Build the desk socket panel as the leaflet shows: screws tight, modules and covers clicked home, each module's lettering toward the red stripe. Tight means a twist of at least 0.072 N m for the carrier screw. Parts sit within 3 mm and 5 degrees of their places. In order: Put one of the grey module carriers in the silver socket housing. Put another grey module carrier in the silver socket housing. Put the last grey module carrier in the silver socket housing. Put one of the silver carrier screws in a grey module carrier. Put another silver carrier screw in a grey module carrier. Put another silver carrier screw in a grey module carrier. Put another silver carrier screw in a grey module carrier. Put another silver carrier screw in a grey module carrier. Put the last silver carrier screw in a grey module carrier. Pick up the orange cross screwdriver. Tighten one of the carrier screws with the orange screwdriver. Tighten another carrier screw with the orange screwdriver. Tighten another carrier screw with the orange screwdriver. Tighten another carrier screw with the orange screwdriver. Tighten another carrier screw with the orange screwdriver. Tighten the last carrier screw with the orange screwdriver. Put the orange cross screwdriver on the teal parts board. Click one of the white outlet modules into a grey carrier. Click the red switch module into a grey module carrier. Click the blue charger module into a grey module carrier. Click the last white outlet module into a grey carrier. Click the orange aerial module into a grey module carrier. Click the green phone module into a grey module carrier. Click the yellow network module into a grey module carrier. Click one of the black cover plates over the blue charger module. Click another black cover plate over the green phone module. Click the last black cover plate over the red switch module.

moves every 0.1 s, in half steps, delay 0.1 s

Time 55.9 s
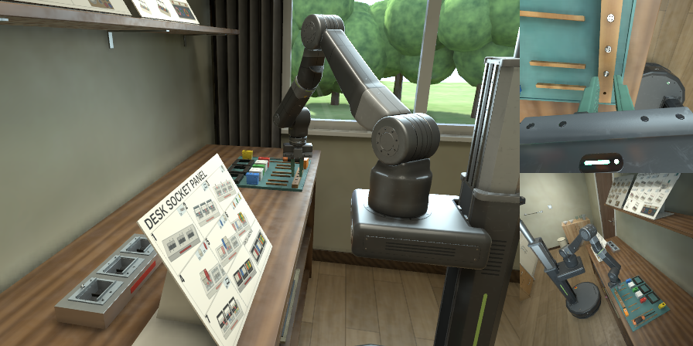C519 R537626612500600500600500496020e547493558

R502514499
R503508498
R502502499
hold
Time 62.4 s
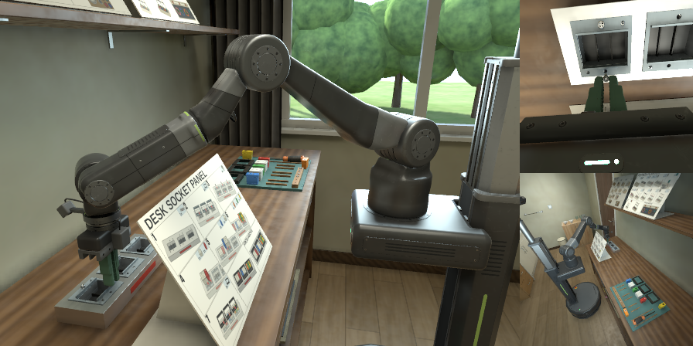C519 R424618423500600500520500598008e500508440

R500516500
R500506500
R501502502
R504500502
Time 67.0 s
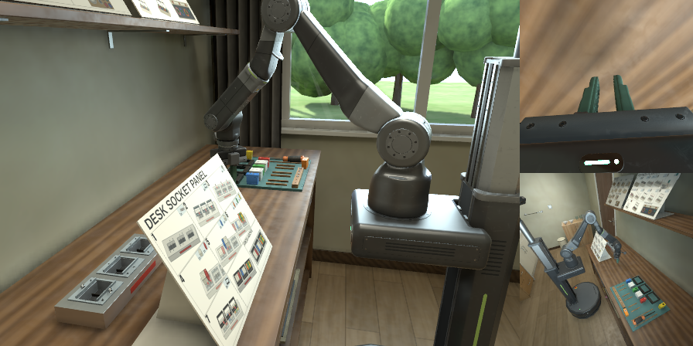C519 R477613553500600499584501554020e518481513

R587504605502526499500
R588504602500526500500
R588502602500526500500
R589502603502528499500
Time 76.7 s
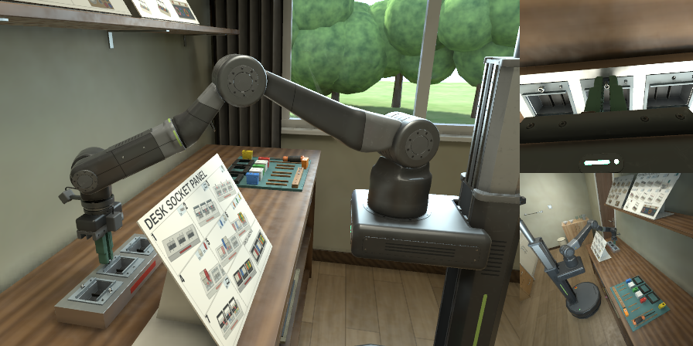C519 R410623451500600500520500598008e491517455

hold
hold
hold
R503498500500500500512
hold
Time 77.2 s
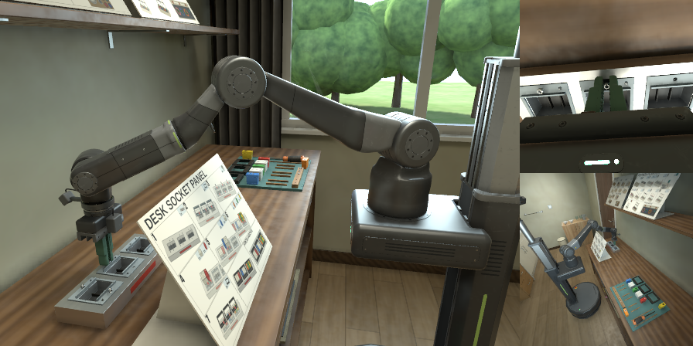C519 R410624451500600500520500598008e490518455

hold
hold
hold
hold
R502484503
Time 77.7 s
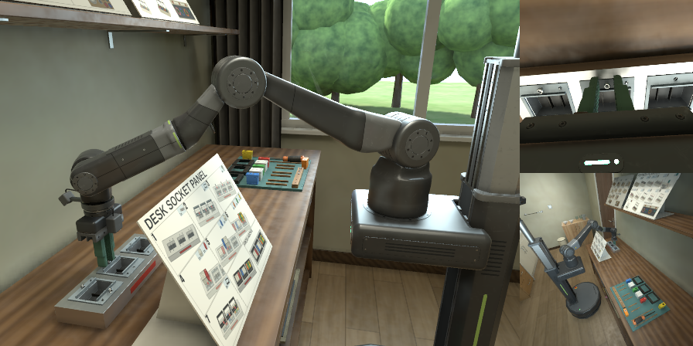C519 R410624451500600500520500598020e490518455

R507470510
R530462543501508502500
R555464579500518500500
R572476601500524500500
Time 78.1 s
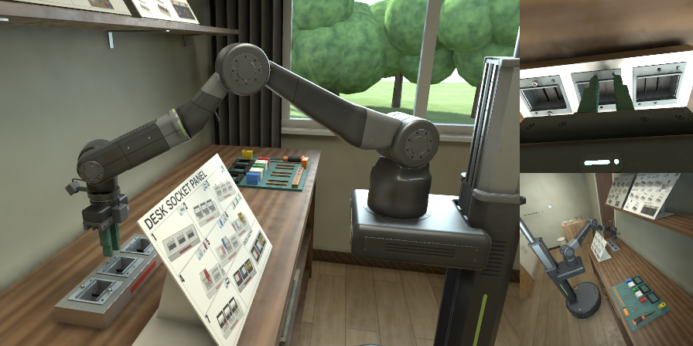C519 R414618457500600500525500597020e492512457

R578492609500524500500
R580498612500526500500
R579498613500526500500
R579498613500526500500
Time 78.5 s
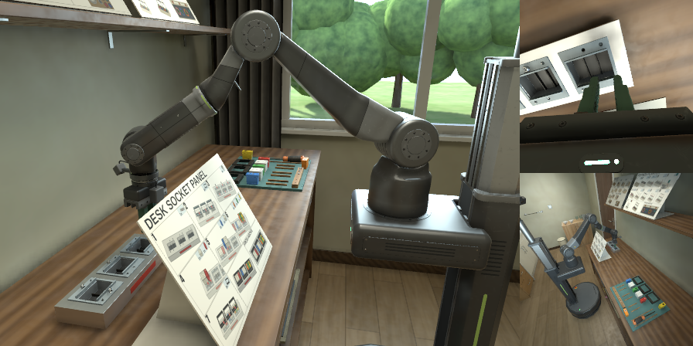C519 R431616481499600500543500590020e499496470

R580498612500526500500
R580496612502526499500
R580498612502524499500
R582500611500524500500
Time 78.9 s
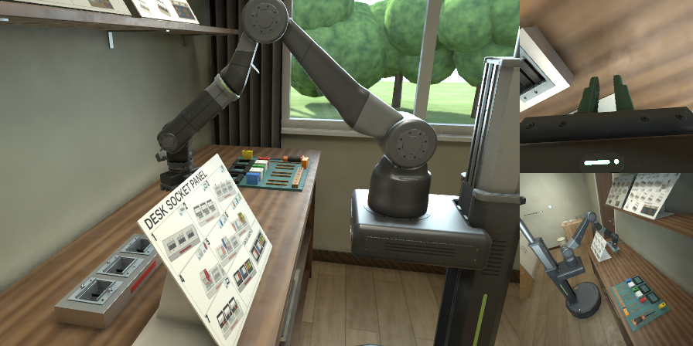C519 R448616506499600500560500580020e505487484

R581498609500526500500
R581498609502526499500
R581498609502526499500
R582498611500526500500
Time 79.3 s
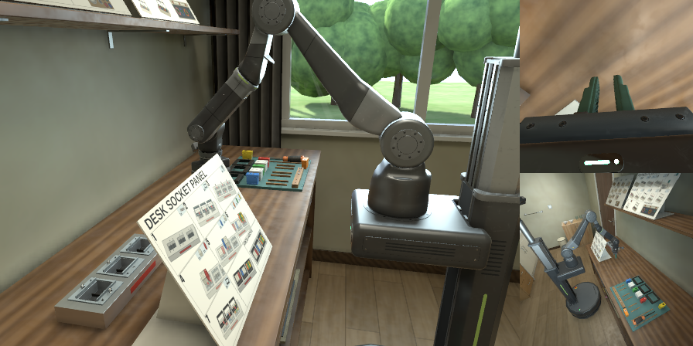C519 R466616531499600500574501567020e511482499

R581498609500526500500
R582500608502526499500
R582500608502526499500
R581500609502526499500
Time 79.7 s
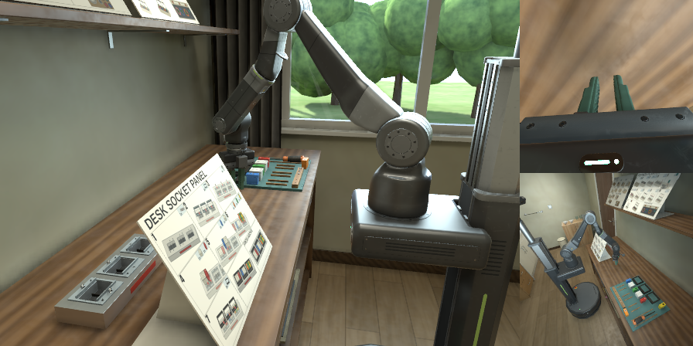C519 R484616555499600500586501551020e519481515

R581500609502526499500
R582500608500526500500
R584498607500528500500
R582498608502528499500
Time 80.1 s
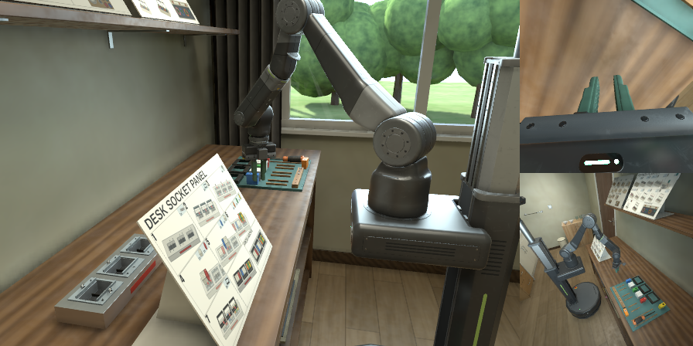C519 R502616579499600499595501532020e528482531

R581498607502526499500
R583500605502526499500
R583500605502526499500
R581500607500526500500
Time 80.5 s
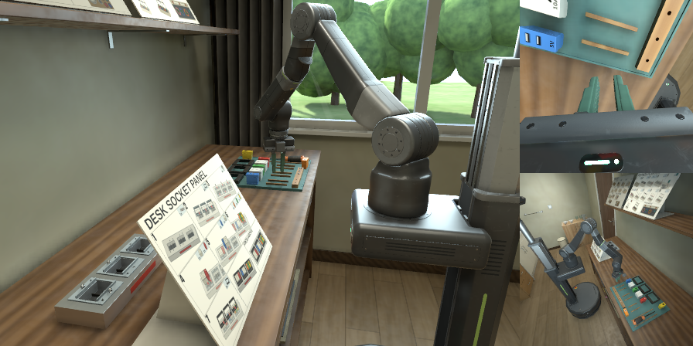C519 R520616604500600500599501512020e539486546

R581502607500526500500
R579514601502526499500
R568528586502522499500
R540536550502512499500
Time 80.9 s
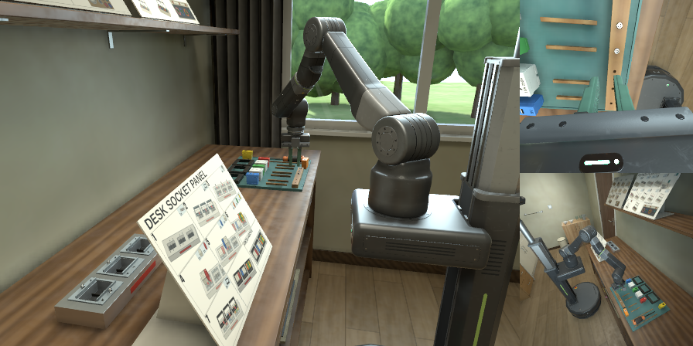C519 R537619627500600499600500492020e549494560

R514536515
R499522498
hold
hold
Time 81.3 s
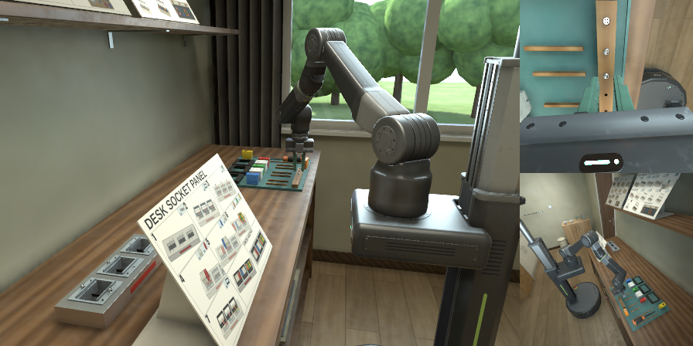C519 R540625631500600500599500489020e551501566

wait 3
R501498494
hold
hold
R500498497
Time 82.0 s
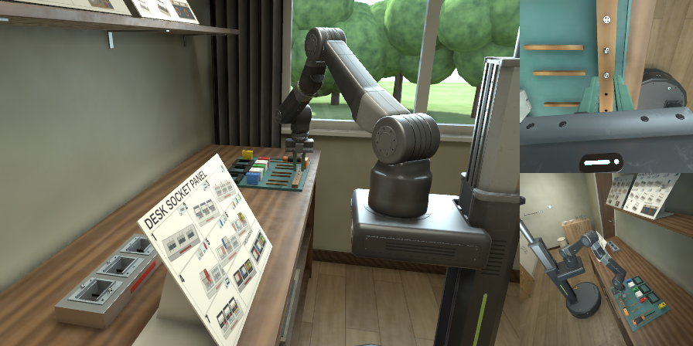C519 R540625631500600500599500489020e551501565

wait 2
R500504497
R502512496
R502516496
R502514496
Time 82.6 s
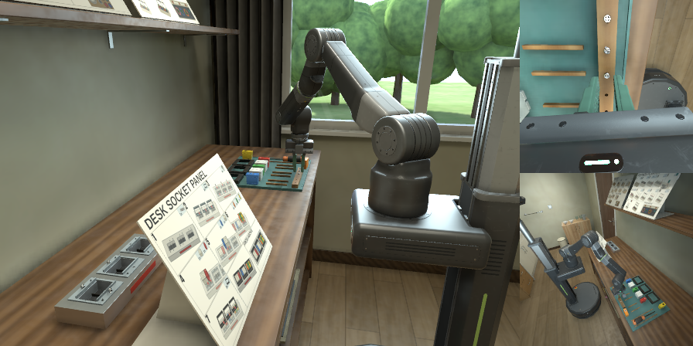C519 R540627630500600500599500489020e551502566

R502508499
hold
hold
hold
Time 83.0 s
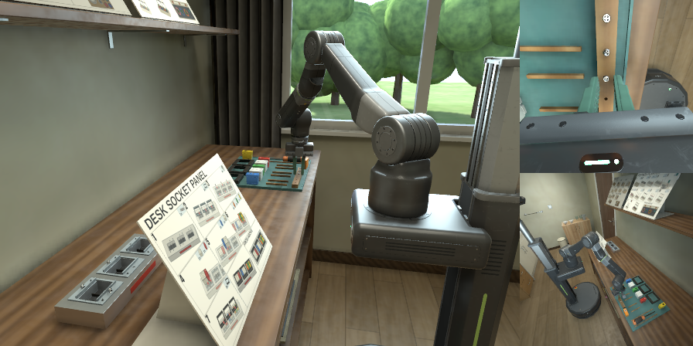C519 R540629630500600500599500489020e550503567

R500498497501502502494
hold
R500498497500500500500
hold
R502498499
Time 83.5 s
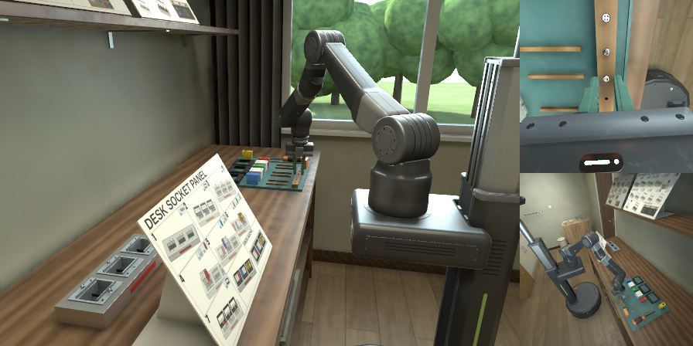C519 R540629630500600500599500488020e551503567

R502498499500500500495
hold
R500498497500500500497
hold
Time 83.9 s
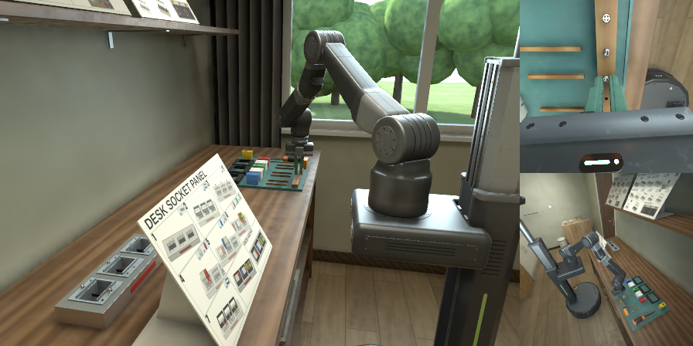C519 R540629630500600500599500488009e551503567

hold
R502492499
R502478499
R503460498
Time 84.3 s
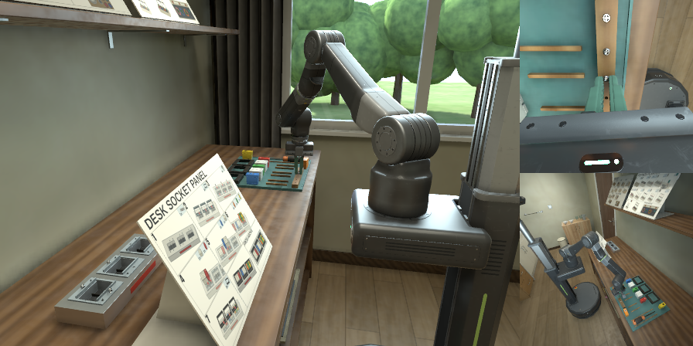C519 R540628630500600500599500488008e551503566

R502438496
R486430478500494500500
R452440441500484500500
R427460410500476500500
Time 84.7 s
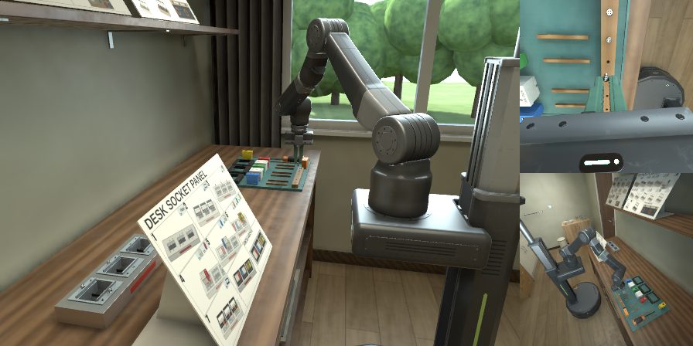C519 R538615627500600500600500492008e552495561

R416480396500472500500
R413492393500470500500
R412494391500470500500
R414494390498472501500
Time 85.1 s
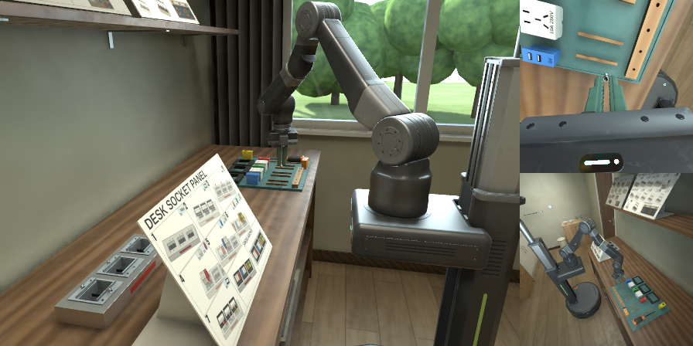C519 R519611604500600500599500514008e542485547

R416496390498472501500
R416496390500470500500
R416494390500470500500
R416496390498472501500
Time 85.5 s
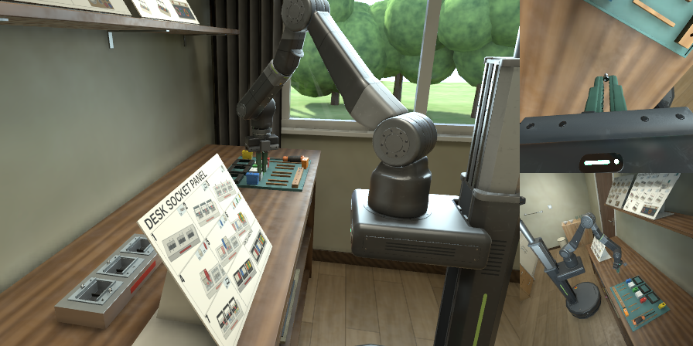C519 R500611580500600500594499535008e532480533

R416496390498472501500
R417496387498472501500
R418494386498472501500
R423496385500472500500
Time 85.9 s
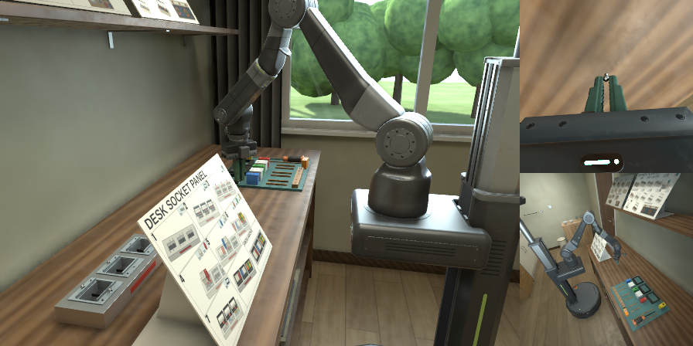C519 R481610556500600500584500555008e523478518

R423496385501472502500
R424498384500472503500
R426498383498472501500
R429498381498472501500
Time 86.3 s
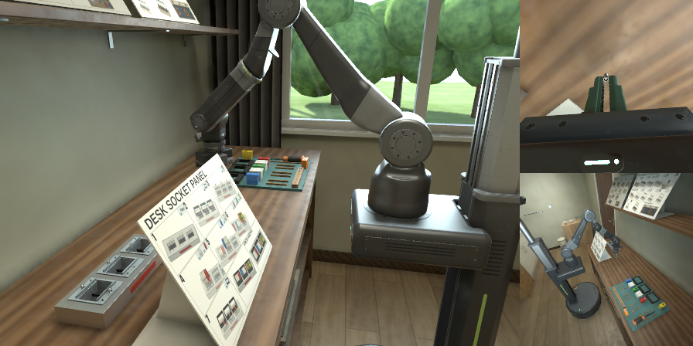C519 R464610531500600500570500571008e515479502

R433498380498472501500
R435498378500472500500
R438500376500474500500
R444502374498474501500
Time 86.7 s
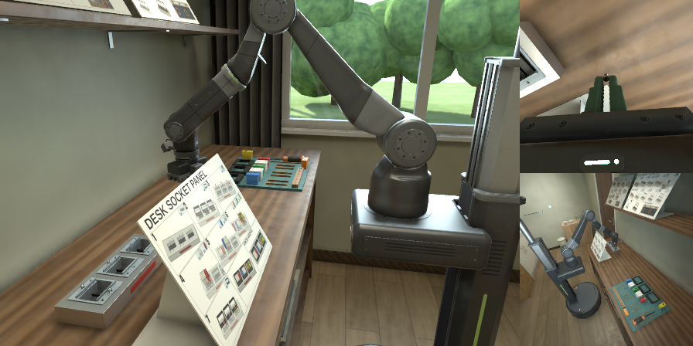C519 R448610504500600501553499585008e509482486

R450502375498476501500
R453502372498478501500
R456502370498478501500
R460504372498476501500
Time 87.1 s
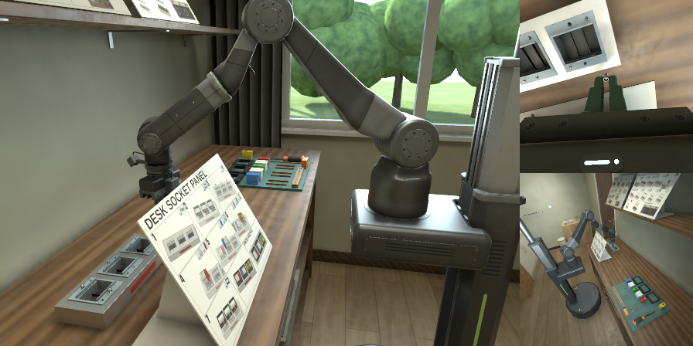C519 R437610475500600500537500593008e505487470

R465508378500476500500
R470514397500480500500
R479522426498488501500
R488526458
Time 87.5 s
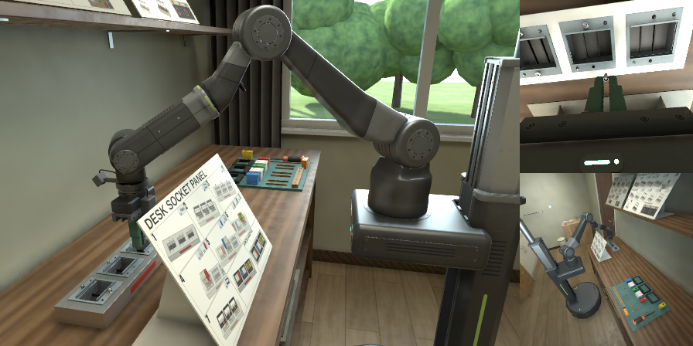C519 R429613450500600501521499598008e502495456

R496522485
R500514497
hold
hold
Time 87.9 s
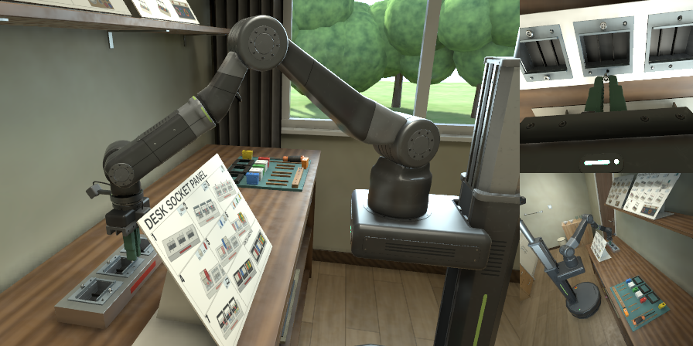C519 R428618447500600500521500598008e500500452

hold
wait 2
R504498505
hold
R502498503
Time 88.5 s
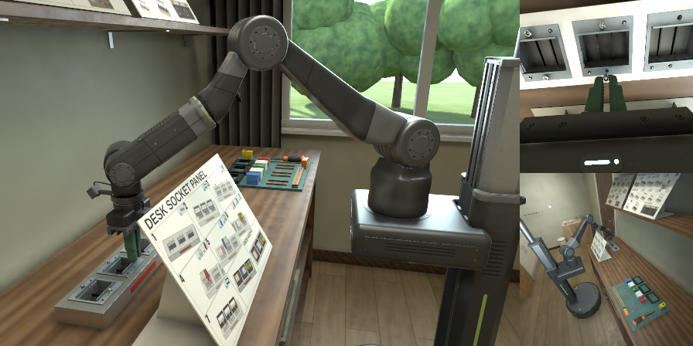C519 R428618447500600500521500598008e500500452

hold
hold
R502510503500498500500
R502520503
R501518502
